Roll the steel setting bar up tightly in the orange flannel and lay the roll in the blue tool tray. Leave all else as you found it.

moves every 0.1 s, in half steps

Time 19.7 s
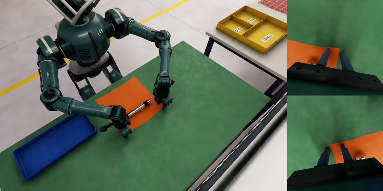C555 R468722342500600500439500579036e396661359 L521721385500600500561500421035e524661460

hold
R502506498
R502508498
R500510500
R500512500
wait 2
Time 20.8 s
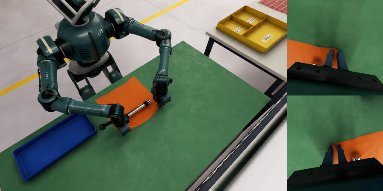C555 R466723345500600500439500579011e394660358 L519721388500600500561500421009e525661463

L498506506
hold
R500506500
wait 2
R498498502 L500498502
R496488502496500498500 L498488504498500496500
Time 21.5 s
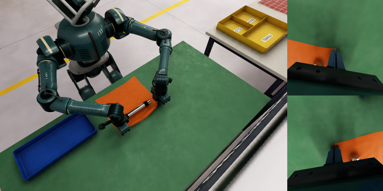C555 R466722345500600500439500579002e393660358 L519720388500600500561499421002e526661463

R494472506488500491500e470476491 L496474506490500490500
R490462510479500485500e457466490 L492466510479500485500
R487464515471500479500e443472489 L491468512471500479500e524478553
R485474517467500475500 L489476515465500474500
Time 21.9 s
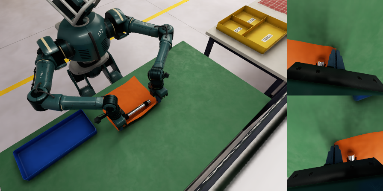C555 R464716347511598485440518578002e384655356 L517715391511598486560482422002e529657471

R485480517463500470500 L487480517463500472500
R483492521461500470500 L487492519463500472500
R483498521461502472500 L489496517461500470500
R483504519461502472500 L487500517461502470500
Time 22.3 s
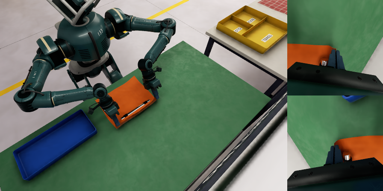C555 R461713352532585459448552568002e373654354 L514712394532585459552448432002e533656482

R485508517463500472500 L485504517463502472500
R489508513465500474500 L487504515465500474500
R492506508473500479500 L491502512473500479500
R496504506481500487500 L494500510483500487500
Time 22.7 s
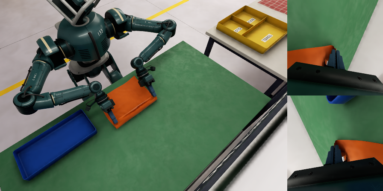C555 R458714355546565440460576552002e369660354 L511712398546565440539424448002e534661486

R498502502 L498500504492500494500
R500502502498500498500
R500500500
hold
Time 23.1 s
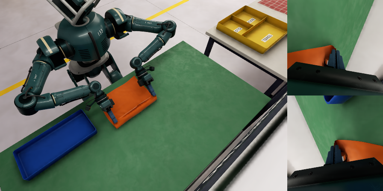C555 R458715356548562438462579549002e369661354 L511712398548562437537421451002e534662487

hold
R500500500500500500534 L500500500500500500534
hold
hold
hold
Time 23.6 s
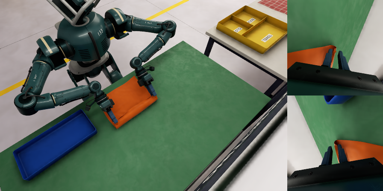C555 R458715356548562438463579549023e369661354 L511712398548562437538421451024e534662487

hold
hold
R500498502 L498498502
R496494504 L496494504
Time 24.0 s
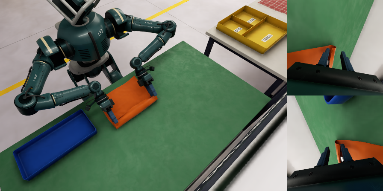C555 R458714356548562438462579549036e369661354 L511712398548562437537421451036e534662487

R492488510502500502500 L492488510502500502500
R487480517506500506500 L489480517506500504500
R483472521515500511500 L485472523514498509500
R479464525523500519500 L481464525525498519500
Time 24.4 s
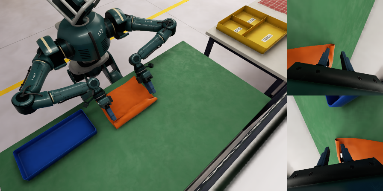C555 R455710359545567441459574553036e367658354 L509708402546567441541425447036e535659488

R473462531531500525500e492450504 L477462531533500525500
R464466540539502530500 L472466541539500530500
R450474550543500532500 L464474556542500532500e496458508
R435486563543500532500 L455486572543500532500e498472510
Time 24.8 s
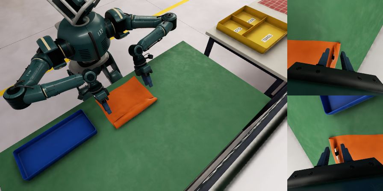C555 R447703367529588462447548570036e365649355 L502701411529588462553452430036e534650490

R425500569540500532500 L450500584541500530500e501490514
R421514574537500530500 L448514590537500528500e503498520
R423524574533500527500 L448524590533498527500e503508520
R429530569527500521500 L450530582529498521500e505514516
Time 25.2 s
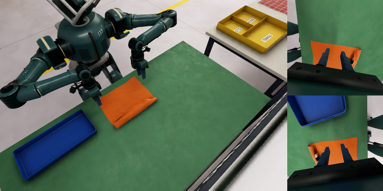C555 R431705383509599488440515578036e360648355 L491703429509599488560485422036e535649494

R445530557521500515500 L459530566523500515500
R464524538515500511500 L472522547515500511500
R479514523508500508500 L483514529508500508500
R490506510
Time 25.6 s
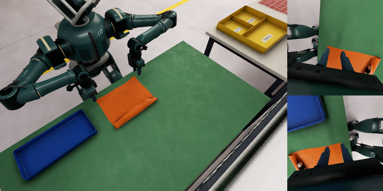C555 R422709392500600499439501579036e357651355 L485707440500600499561499421036e535652496

hold
hold
hold
R504506502 L496506500
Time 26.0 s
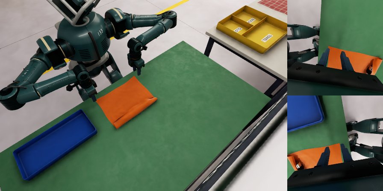C555 R422710392500600500439500579036e357651355 L484708440500600500561500421036e535652496

R506516506 L490516498
R510526510 L482526497
R513536513 L476534497
R513540513 L478540499
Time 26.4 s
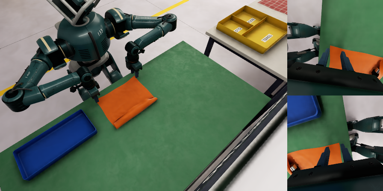C555 R424716395500600500439500579036e361654354 L480714440500600500561500420036e535655492

R511538512 L482538499
R506532508 L488532499
R502524504 L494524500
R502516502 L498518500
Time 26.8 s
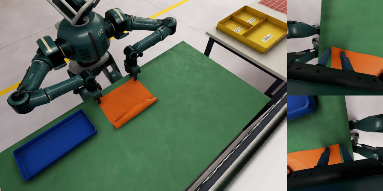C555 R425722396500600499439501579036e365657354 L478720440500600500561500421036e535658489

R502510500 L498512500
R500512500
hold
hold
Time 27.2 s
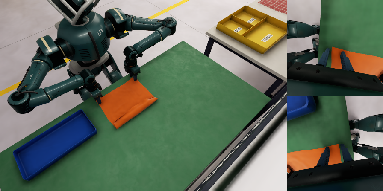C555 R425722396501600499439502579036e365657354 L478721440501600499561499421036e535659488

R506508492504500502464e500496500 L508506492502500500464
R511506483 L513506483
R513506483 L513506483
R508506490 L510506490
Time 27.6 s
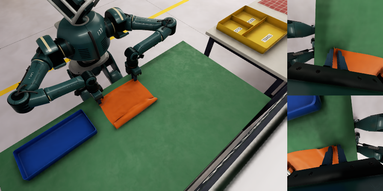C555 R428722393500600500439501579011e365656354 L480721437501600500561499421009e535659488

R504506494 L506506494
hold
hold
hold
R500492498 L502490500
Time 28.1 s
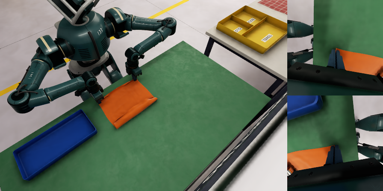C555 R428722393500600500439500579002e365656354 L480721437501600500561500421002e535659488

R502472496 L504470496
R506440492 L506440492
R509416488 L511414485
R517404477 L519402477e494450500
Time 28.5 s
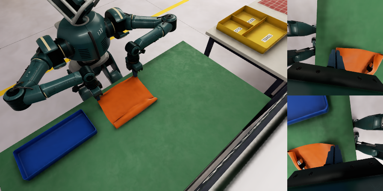C555 R430708390500600500439500579002e364651354 L482706434500600500561500421002e534653488

R523404469e504454508 L525404467e492448496
R530408461e508454508 L532406457
R538414452 L540412450
R546426444 L545424440
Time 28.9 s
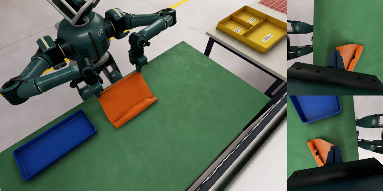C555 R437688381500600501439500579002e366642356 L490686425500600500561500421002e532643486

R551434436 L551434432
R555446429 L557446425
R557458425 L558458421
R562472421 L562472417
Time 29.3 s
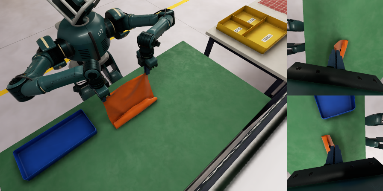C555 R449677365500600501439499579002e375638357 L502675408500600501561501420002e529639477

R566484417498500498500 L566486413
R564502415496500496500 L568504415496500496500
R564516415494500494500 L568516413494500494500
R564532419492500494500 L564534415492500492500
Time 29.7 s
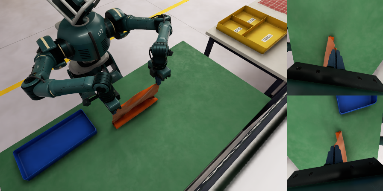C555 R463678347502600499439502579002e388639359 L516676390501600498561498420002e523639465

R562546421490500492500 L562548417490500490500
R557562427488500491500 L559564425488500491500
R551574434485500489500 L553576434487500489500
R542584444486500491500 L544588444487500489500
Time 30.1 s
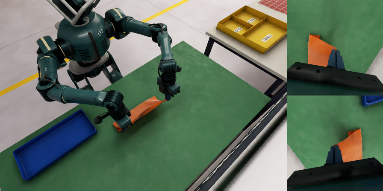C555 R474692332508599490440512579002e399645362 L528689374508599490560488421002e518645454

R536592454486500491500 L536596454487500489500
R527596467488502491500 L527600467488500491500
R517592479490500490500 L515594477488500493500
R508580490492500492500e492530492 L508584490492500494500
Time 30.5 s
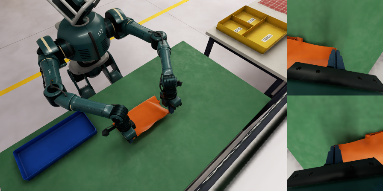C555 R479711326513598483441522577002e402655361 L533710368513598483560478423002e517656452

R504562496 L502566496496500496500e504524504
R500542500498500498500 L500544500
R498526500 L500526502498500498500
R498512500 L500512502
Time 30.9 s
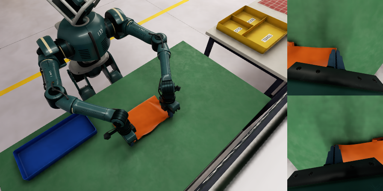C555 R479719326515597481441524577002e401658361 L533718368515597481559476423002e518660453

R500504500
hold
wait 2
R502500498500500500540 L502500498500500500532
R502500496500500500540 L502500496
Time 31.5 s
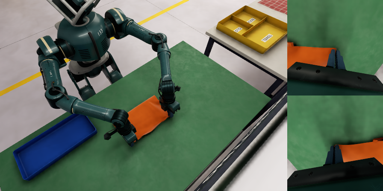C555 R479720326515597481441524577008e401659361 L533718368515597481559476423009e518660453

R504498494500500500540 L504498494
R508494492500500500540 L506494492
R510484492500500500537 L510484490
R510472492 L510470490
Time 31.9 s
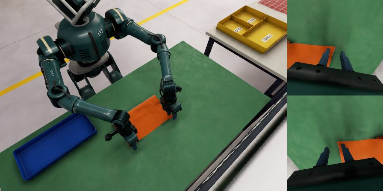C555 R481717324514597481441524577044e403658362 L535716366515597481559476423034e517660451

R502456500502500502500 L504456502504500502500
R497448516504500504500 L501446518506500504500
R492452538506500506500 L500446544506500506500
R487466559508500506500 L503454568506500506500
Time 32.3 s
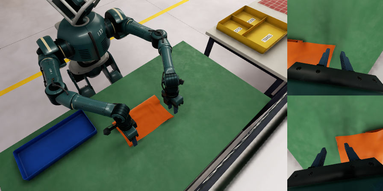C555 R480707329512598485440519578058e404653363 L535705372512598485560481422034e518654453

R485476575508500508500 L504462586508500508500
R486484581508500508500 L504468594510500508500
R490488587508500508500 L504470598510500508500
R494492586510500508500 L502472592510500508500
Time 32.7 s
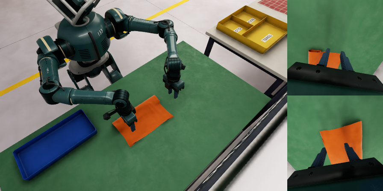C555 R477704347507599491440511579058e400650361 L536698392507599491560488421034e528650470

R506496590510500508500 L500472580510500508500
R520502591508500506500 L495472568508500508500
R530508593508500506500 L493474560508500508500
R532510585508500506500 L492478550508500506500
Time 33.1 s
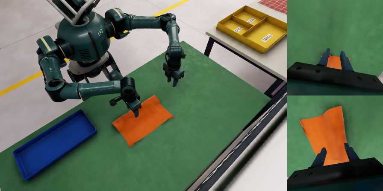C555 R482704367502600497439504579058e405650364 L535692406502600497560496420034e532648482

R525508563506500506500 L494484534508500506500
R516506541504500504500 L495488520
R507502520 L496494510
R502500506502500500500
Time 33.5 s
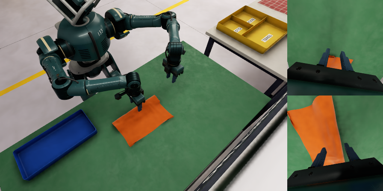C555 R485705375500600500439500580058e411650367 L534690410501600499560499420034e533647485

hold
hold
R500508498
R502518498
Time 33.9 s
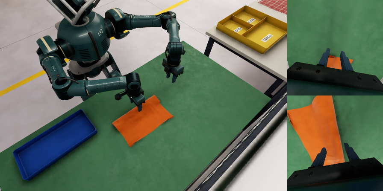C555 R485706375500600500439500579058e411651367 L534690410500600500560499420034e533647485

R502532498
R502540498
R500542498
R500540500
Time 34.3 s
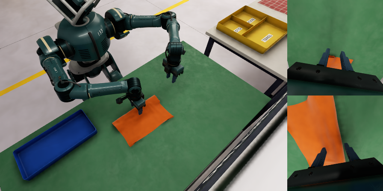C555 R485715374500600500439500579058e411655367 L534690410500600500560499420034e533647485

R500536500
R502532500
R500522500
R500514500
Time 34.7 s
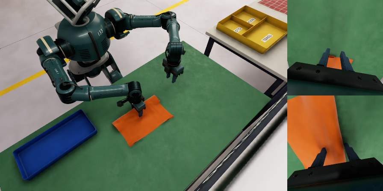C555 R485721374500600500439500579058e412658367 L534690410500600500560499420034e533647485

hold
R500502500
hold
R500500500
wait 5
R500500500500500500460
R500500500500500500460
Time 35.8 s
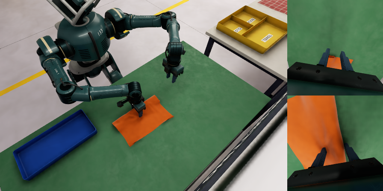C555 R485721374500600500439500579053e412658367 L534690410500600500560499420034e533647485

R500500500500500500460
R500500500500500500490
R500500500500500500490
R500500500500500500490
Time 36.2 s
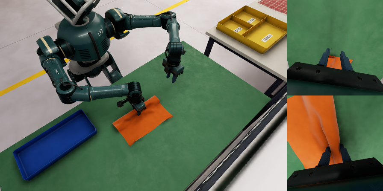C555 R485721374500600500439500579029e411658367 L534690410500600500560499420034e533647485

R500500500500500500490
R500500500500500500490
R500500500500500500490
R500500500500500500490
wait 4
R500492500
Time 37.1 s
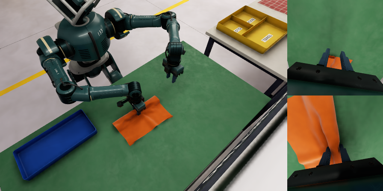C555 R485721375500600500439500579028e411658367 L534690410500600500560499420034e533647485

R498480502
R492456510
R485434523
R474422537
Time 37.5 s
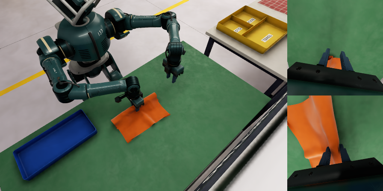C555 R483712378500600500439500579028e410655366 L534690410500600500560499420034e533647485

R464414550
R456414556
R451422562
R447438566
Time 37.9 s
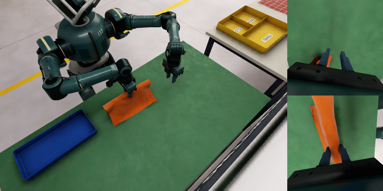C555 R473696390500600500439500579028e404646364 L534690410500600500560499420034e533647485

R445448571
R445460573
R447470568498500502500e488472503
R458478554e494476504
